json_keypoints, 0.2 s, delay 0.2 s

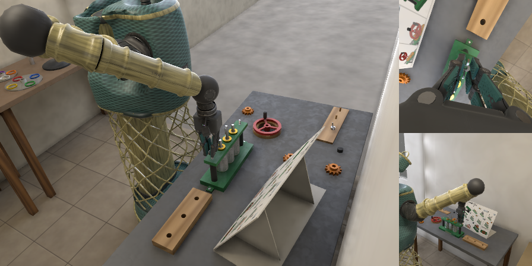R 516 -327 175, 0 0 -100, -99 -16 0, 13. Base. Camera 983 -1028 862, -47 65 -59, 85 52 -10
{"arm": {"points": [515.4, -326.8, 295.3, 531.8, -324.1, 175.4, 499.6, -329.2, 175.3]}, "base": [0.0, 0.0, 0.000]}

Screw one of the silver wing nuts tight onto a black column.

{"arm": {"points": [517.1, -325.8, 286.1, 527.2, -324.1, 166.2, 507.4, -327.3, 166.1]}, "base": [0.1, 0.0, 0.000]}
